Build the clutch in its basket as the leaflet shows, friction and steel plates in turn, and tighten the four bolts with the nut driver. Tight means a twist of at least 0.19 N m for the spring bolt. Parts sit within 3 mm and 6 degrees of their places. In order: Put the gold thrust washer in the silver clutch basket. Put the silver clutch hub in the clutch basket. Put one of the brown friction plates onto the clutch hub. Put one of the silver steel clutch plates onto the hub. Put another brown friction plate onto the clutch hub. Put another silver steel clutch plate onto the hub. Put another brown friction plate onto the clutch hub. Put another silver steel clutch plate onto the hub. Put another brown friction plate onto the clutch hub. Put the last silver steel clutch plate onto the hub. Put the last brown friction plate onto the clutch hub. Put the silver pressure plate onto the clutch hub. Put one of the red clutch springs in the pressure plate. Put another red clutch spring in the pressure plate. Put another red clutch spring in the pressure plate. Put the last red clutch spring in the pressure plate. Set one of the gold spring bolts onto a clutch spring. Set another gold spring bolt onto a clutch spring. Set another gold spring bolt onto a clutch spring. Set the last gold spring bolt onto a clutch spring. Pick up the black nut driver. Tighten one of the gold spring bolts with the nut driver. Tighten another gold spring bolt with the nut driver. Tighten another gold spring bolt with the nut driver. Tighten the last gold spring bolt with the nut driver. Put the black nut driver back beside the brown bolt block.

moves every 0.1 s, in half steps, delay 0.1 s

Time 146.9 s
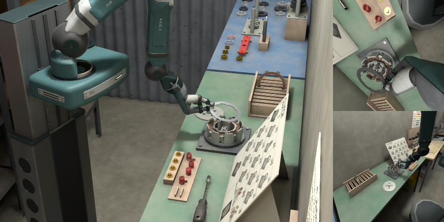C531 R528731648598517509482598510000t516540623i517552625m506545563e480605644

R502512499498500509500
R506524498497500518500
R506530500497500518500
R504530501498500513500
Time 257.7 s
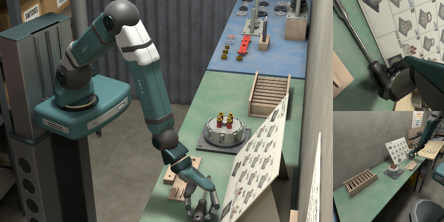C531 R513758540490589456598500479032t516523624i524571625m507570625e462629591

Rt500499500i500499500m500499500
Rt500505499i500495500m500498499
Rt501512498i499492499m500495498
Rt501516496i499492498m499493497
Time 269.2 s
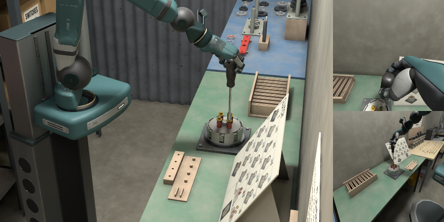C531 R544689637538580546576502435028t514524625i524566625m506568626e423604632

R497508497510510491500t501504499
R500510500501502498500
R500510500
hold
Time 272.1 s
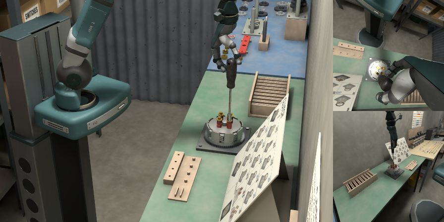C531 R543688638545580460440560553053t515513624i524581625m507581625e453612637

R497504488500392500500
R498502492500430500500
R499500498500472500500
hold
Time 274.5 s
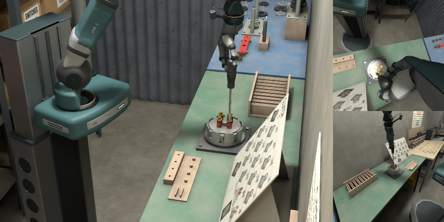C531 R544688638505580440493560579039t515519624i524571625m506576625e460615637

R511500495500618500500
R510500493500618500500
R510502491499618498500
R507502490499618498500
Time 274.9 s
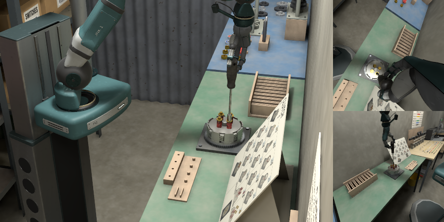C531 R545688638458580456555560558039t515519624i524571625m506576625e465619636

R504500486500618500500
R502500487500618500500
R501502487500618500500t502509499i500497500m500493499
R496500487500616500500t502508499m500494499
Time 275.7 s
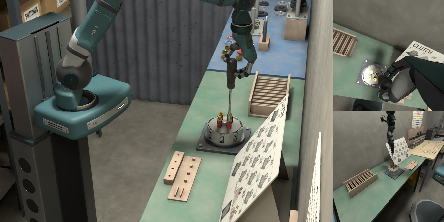C531 R544689637458580543556560443039t516519624i524571625m507575625e461616631

R487500498501618502500t500511498i499497499m500493498
R487500499501618502500t501510499m500494499
R488500501500618500500t501511498m499493498
R487500504500618500500i499496499
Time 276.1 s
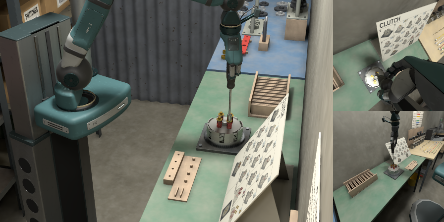C531 R544689636505580560494560420039t516519624i524571625m507575625e453612631

R490502507501618502500
R492502509501618502500
R493502510500618500500
R495500512500610500500
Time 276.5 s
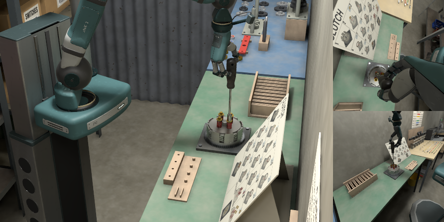C531 R543689637552580531431560459038t516519624i523571625m506575625e447609633

R498500509500570500500
R502500501500528500500
hold
hold
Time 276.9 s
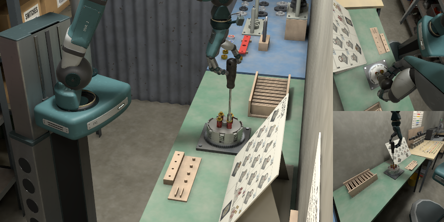C531 R543689637558580513422560483038t516520624i523571625m506575625e448610634

Rt500508499i500497500m500495499
R500498500499496498500t500503500i500499500m500498500
R499496498499484498500t500499500i500501500m500501500
R501496496500466500500t500497500i500503500m500503500
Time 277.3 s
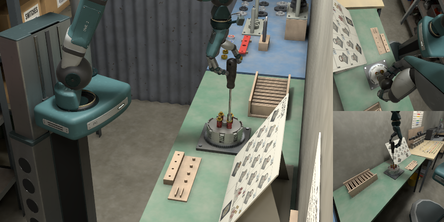C531 R543688637558580516423560479040t516519624i524572625m506576625e447610634

R504496493500432500500t500495500i500505500m500505500
R505496490500402500500t500494500i500508500m500506500
R507496490499388498500m501503500
R510498493499386498500
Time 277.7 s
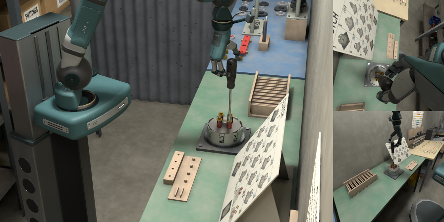C531 R543687637538580547450560438052t515513624i524579625m506582625e448610633

R511500495500386500500
R512502497500386500500
R512502499500384500500
R511500503500384500500
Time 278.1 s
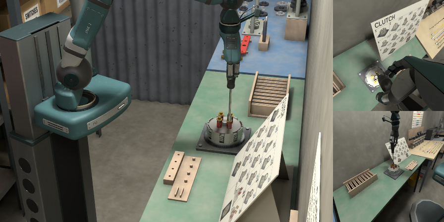C531 R544688636491580560512560421054t515512624i524581625m507582625e454613631

R510500505500384500500
R510500507499386498500
R509500510499386498500
R505500511500384500500
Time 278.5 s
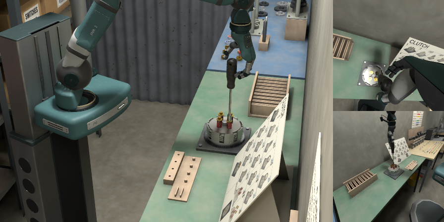C531 R545688637454580539561560449054t515512624i524581625m507582625e460615631

R503500512500384500500
R501500512500386500500
R498500513500386500500
R495500512500386500500
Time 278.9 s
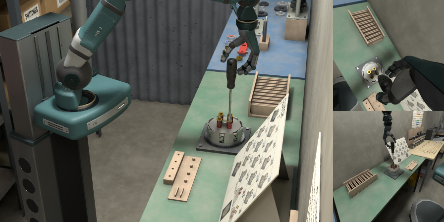C531 R545688638440580492579560511054t515512624i524581625m507582625e465618633

R495500510500384500500
R492500509500386500500
R490498507500386500500
R487498506500386500500
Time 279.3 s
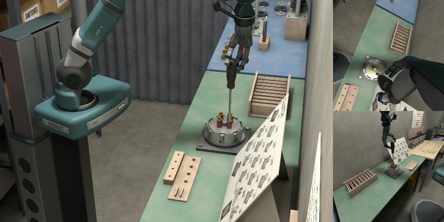C531 R544688638466580450545560566054t515512624i524581625m507582625e464618636

R488500503500384500500
R487500499500384500500
R487500498501386502500
R488500495501386502500
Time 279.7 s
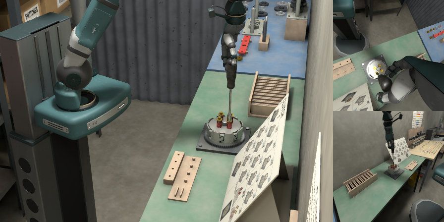C531 R543688638520580443473560575054t515512624i524581625m507582625e457614637

R490502493500384500500
R491504490500384500500
R493504490500386500500
R497504488501394502500
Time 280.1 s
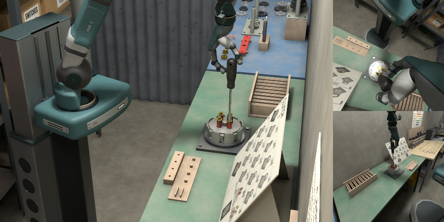C531 R543688638556580477426560531054t515512624i524581625m507582625e450611636

R498504492501432502500
R499502498500472500500
hold
hold
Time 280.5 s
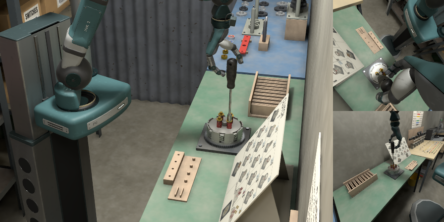C531 R543689638560580495420560506054t515512624i524581625m507582625e448610635

Rt500506500i500495500m500495500
hold
Ri500495500m500495500
Rt500504500i500496500m500495500
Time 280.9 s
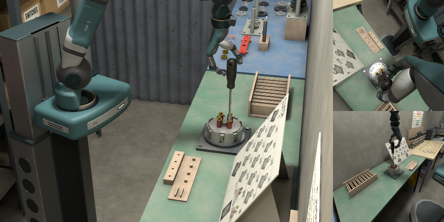C531 R543689638560580495420560507044t516517624i524576625m507577625e448610635

Ri500496500m500495500
Rt499503500i500496500m500495500
Rt499499500i500496500m500498500
Rt500501500i499500500
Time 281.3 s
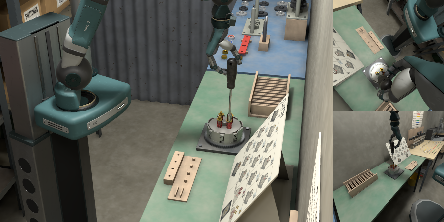C531 R543689638560580495420560507039t515519624i524573625m507573626e448610635

Rt501507499i500499500m500497499
Rt501512498i500497499m500495498
R500500500500508500500t501512498i500495499m500494498
R501500504500548500500t501511498i499494499m500492498
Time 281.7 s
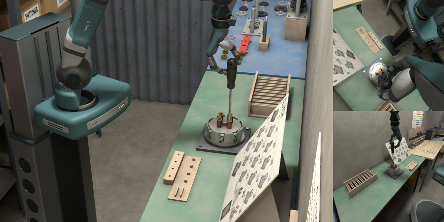C531 R543689638560580495420560507037t516521624i524572625m507574625e449610635

R505500509500592500500
R508500512499614498500
R509500510499618498500
R510500507499618498500
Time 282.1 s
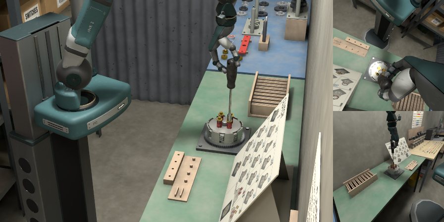C531 R543689638544580460440560553036t516521624i524572625m507574626e452612636

R512500505499618498500
R513500502499618498500
R512500499499618498500
R513500494499618498500
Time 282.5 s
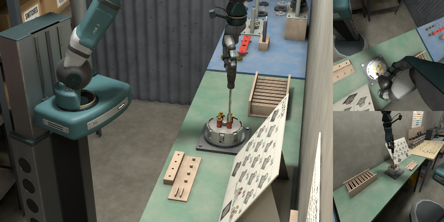C531 R544689639499580440501560580036t515521624i524572625m507574626e460615637

R512500492500618500500
R509500489500618500500
R507500488500618500500
R504500486500618500500
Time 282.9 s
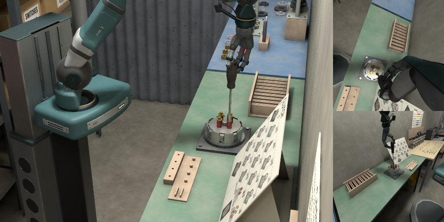C531 R545689638454580461561560552036t515521624i524572625m507574626e465619636

R502500487500618500500
R499500488500618500500
R496500487500618500500
R494500487500618500500
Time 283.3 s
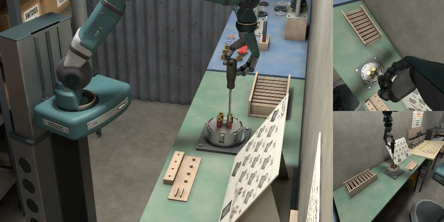C531 R545689637442580515578560480036t515521624i524572625m507573626e463618632

R491500490501618502500
R489500491501618502500
R488500493501618502500
R486500496501618502500
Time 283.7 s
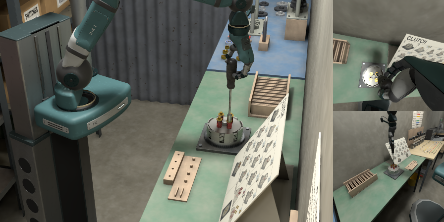C531 R544689636468580551543560433036t515521624i524571625m507573626e459615631

R487500499501618502500
R488500501500618500500
R489500505500618500500
R490500507501618502500
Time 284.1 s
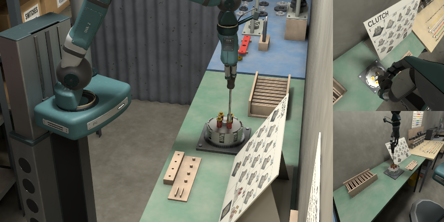C531 R543689636524580555469560426036t516521624i524571625m507573626e450610632

R490500509501618502500
R493500512500616500500
R495500512500610500500
R498500509500570500500
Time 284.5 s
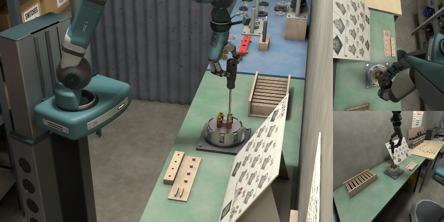C531 R543689637554580526428560466036t516521624i524571625m507573626e447610633

R501500502500528500500
R502500499
hold
hold
hold
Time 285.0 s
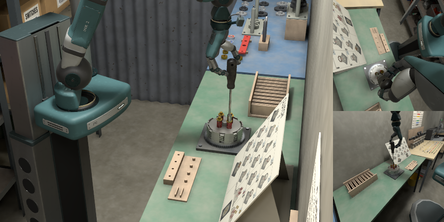C531 R543689637558580513421559482036t516521624i524571625m507573626e448610634

Rt501505500i500498500m500496499
R502498499499498498500t500499500i500499500m500499500
R501496498499484498500t500498500i500502500m500502500
R501494496499466498500t500496500i500504500m500505500
R502494493499432498500t500493500i500509500m500509500
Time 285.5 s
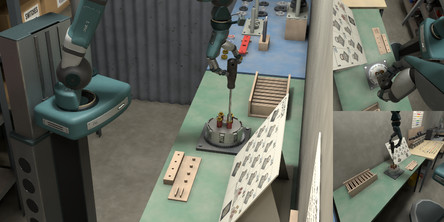C531 R543689637557580518423560476040t515519624i524573625m507574626e448610634

R505494490500404500500t500494500m500506500
R509496489500390500500i500505500
R510500491500386500500
R509500495500384500500
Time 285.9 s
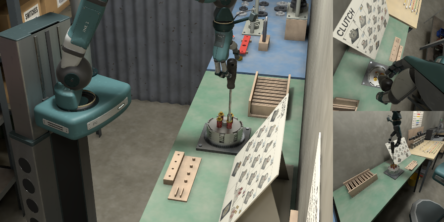C531 R544688637533580550456560433053t515513624i524581625m507581626e448610633

R512500497500384500500
R512500499499384498500
R513500502499384498500
R510500505500386500500
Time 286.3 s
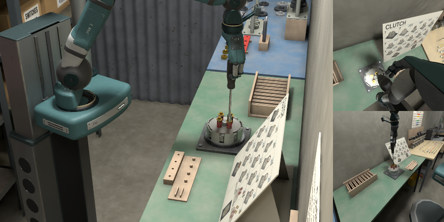C531 R544688636485580558520560423053t515513624i524581625m507581626e454612631

R509500508500386500500
R509500510500384500500
R507500510500384500500
R503500512500386500500
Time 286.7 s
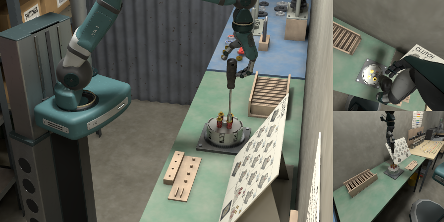C531 R545688637446580528570560463053t515513624i524581625m507581626e461616632

R501500512500384500500
R498498513500384500500
R495500512500384500500
R493500510500386500500
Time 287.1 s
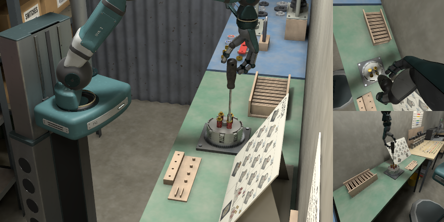C531 R545688638443580479575560527053t515513624i524581625m507581626e465619634

R492500509500386500500
R490498507500386500500
R489500505500384500500
R488500503500384500500
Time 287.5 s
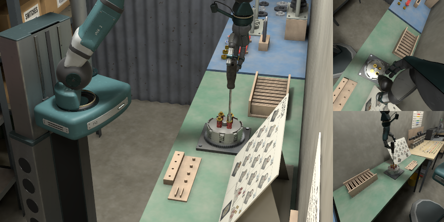C531 R544688638477580444530560574053t515513624i524581625m507581626e463618636

R487500499500386500500
R487500498501386502500
R488500495500386500500
R490502493500384500500
